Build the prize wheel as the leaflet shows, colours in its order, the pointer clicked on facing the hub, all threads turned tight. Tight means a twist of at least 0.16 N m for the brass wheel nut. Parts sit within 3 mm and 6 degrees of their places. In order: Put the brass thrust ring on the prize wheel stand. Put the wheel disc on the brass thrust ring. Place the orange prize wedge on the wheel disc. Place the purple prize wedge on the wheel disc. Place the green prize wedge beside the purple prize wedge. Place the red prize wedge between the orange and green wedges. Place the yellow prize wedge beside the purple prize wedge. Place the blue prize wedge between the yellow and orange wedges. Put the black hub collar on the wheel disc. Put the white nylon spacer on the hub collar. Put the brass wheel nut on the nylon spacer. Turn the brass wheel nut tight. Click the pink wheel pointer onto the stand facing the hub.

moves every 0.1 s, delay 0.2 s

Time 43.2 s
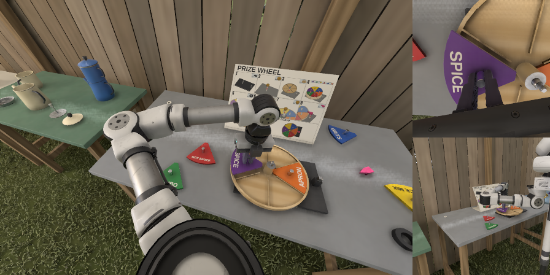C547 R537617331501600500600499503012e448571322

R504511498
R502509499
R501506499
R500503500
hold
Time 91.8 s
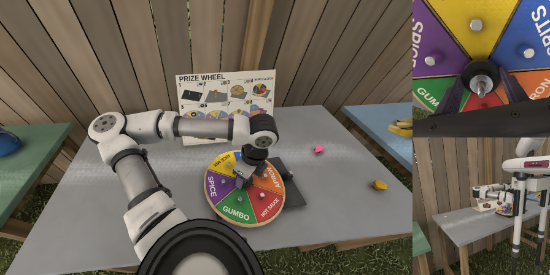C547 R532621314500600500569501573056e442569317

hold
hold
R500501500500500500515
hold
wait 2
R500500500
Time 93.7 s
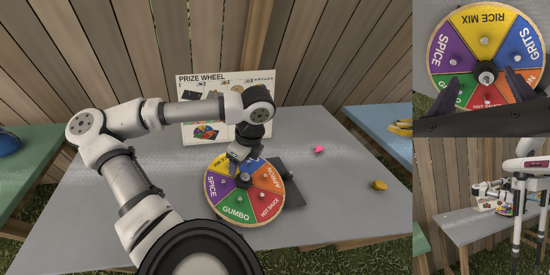C547 R524605319500600500567500574066e435560310

R450507530501495501500e475494462
R450507529501496501500e480495466
R449507529501496502500
R448508529501495502500
R448507528501495501500
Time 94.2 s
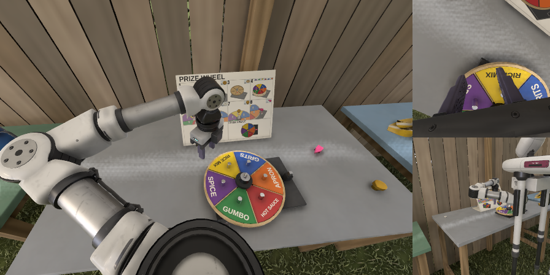C547 R494608336498600501560500580047e419562288

R448507527501496501500
R448507526501496502500
R448507526501495502500
R448507525501495501500
R447507525501496501500
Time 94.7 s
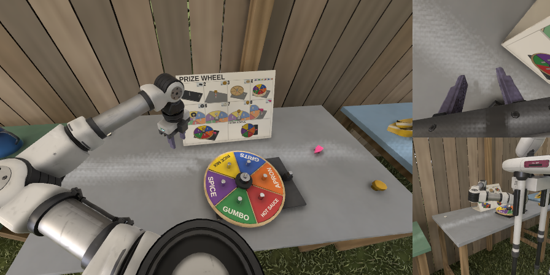C547 R466612351496600502553501585047e414566278

R447507524501496502500
R447507524501495502500
R447507524501495501500
R447507523501496501500
R446507522501496502500
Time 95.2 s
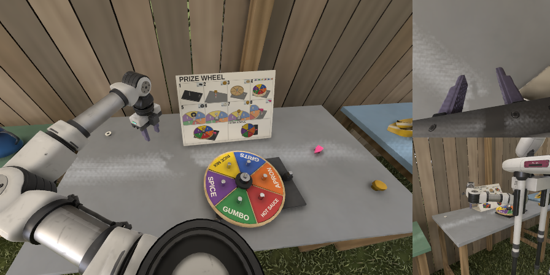C547 R436616364494600502545501589047e413568278

R446507521501496502500
R446507521501495502500
R446507521501495502500
R446507521501496502500
R446506520501496502500
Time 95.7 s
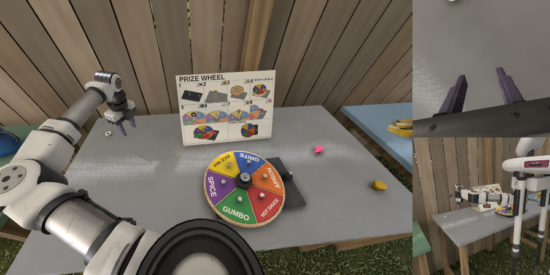C547 R407620375492600502538501593047e416569285

R449505519501496502500
R461504514501497501500
R474503510501498501500
R487502506
hold
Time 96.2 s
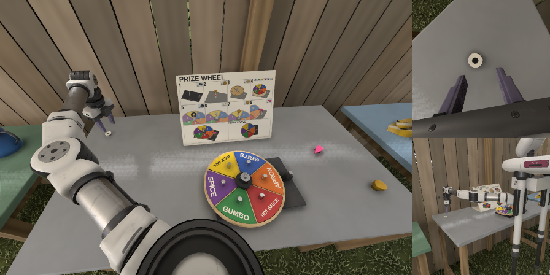C547 R382622382491600503532500595047e424570299

hold
hold
hold
hold
R501499501
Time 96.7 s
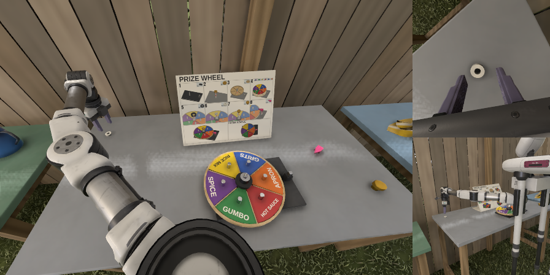C547 R379623384490599503531500595047e427571303

hold
R501500501
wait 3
R500513495
R500524491
R499526493
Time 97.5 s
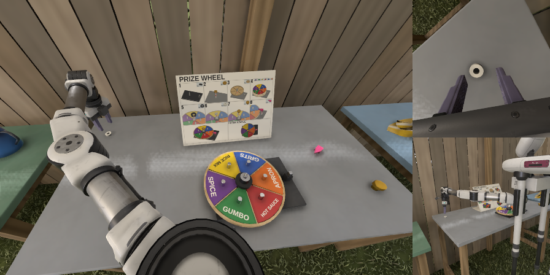C547 R379623384490599503531500595047e427571303

R500519497500500500467
R500512499
hold
R500501500
hold
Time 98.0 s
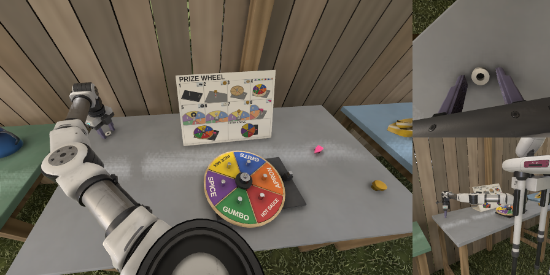C547 R379633381490599503531500595047e424576298

hold
hold
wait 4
R500501499
hold
hold
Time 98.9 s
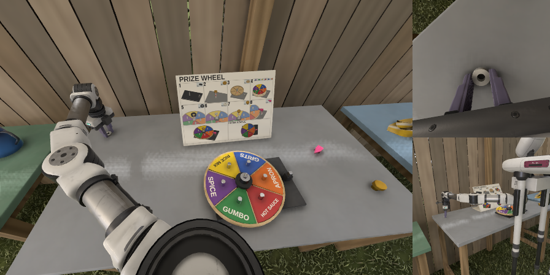C547 R379634381490599503531500595026e424576298

hold
R502493499
R507486497
R520481491e487493478
R534482485e481494469
R545486480
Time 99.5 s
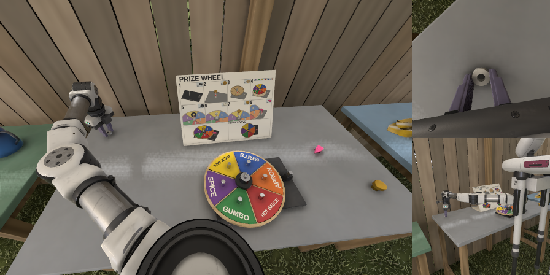C547 R381631381490599503531500595026e422574296

R551487478
R553492476
R553491477
R553491476
R554490476
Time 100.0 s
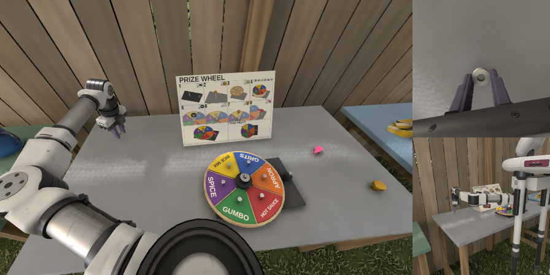C547 R404624370489599503531500595026e414572279

R554491477
R553491477
R553490477500500498500
R553490476e500498498
R553490476e501498502
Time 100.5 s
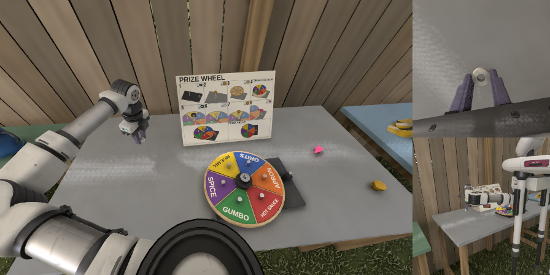C547 R432619358489599503531500595026e411568271

R554491477
R554490477
R553491477
R553490477
R553490477
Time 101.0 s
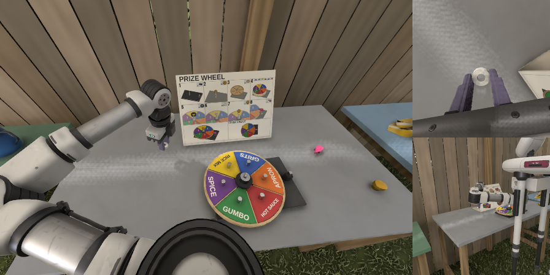C547 R461613345490599504531500595026e412565272

R554491477
R554491477
R553490477
R553490477
R553491477
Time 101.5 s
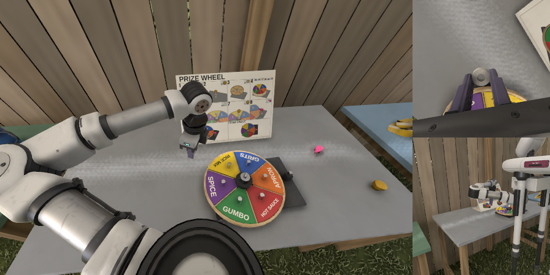C547 R489609332489599504531500595026e418558285

R553491477
R553491477
R551494477
R542503481499499499500
R531512486
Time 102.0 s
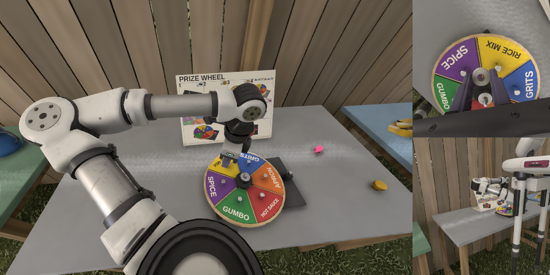C547 R518604320489599504531500595026e435547305

R517516493
R506516498
R501511500
R500505500
R500502500
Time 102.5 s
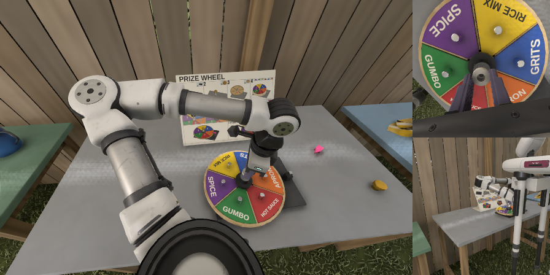C547 R532609313490599503530500595026e448545315

hold
hold
hold
R500501500
R501502500
R501503500
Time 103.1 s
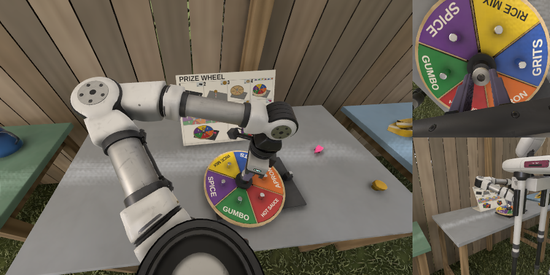C547 R532611314490599503530500595026e448546316

R500505500
R500506500
R500506500
R500506500
R500505500
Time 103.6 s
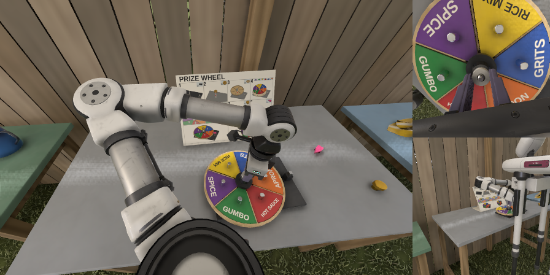C547 R532613314490599503530500595026e448546316

hold
hold
R500501500500501500516
hold
R500500500
hold
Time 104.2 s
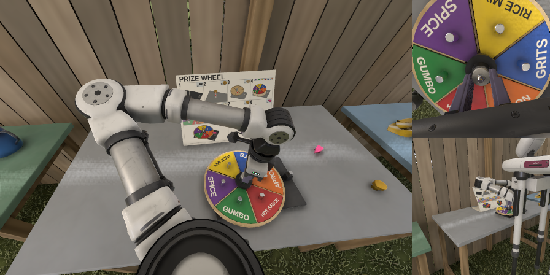C547 R532614314490599503531500595026e449547317

hold
hold
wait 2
R500491500
R502481500500499500516
R512475500
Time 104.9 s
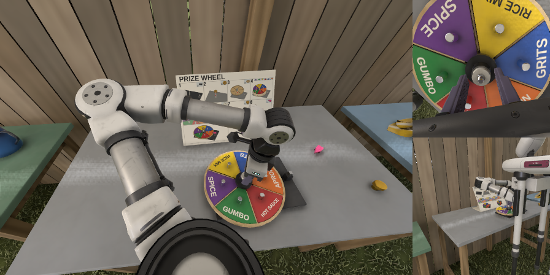C547 R532614314490599503531500595042e449547317

R524476499e524498515
R539487499500500499500e539508526
R551500499e552506529
R557506499500499499500
R558508498500499499500
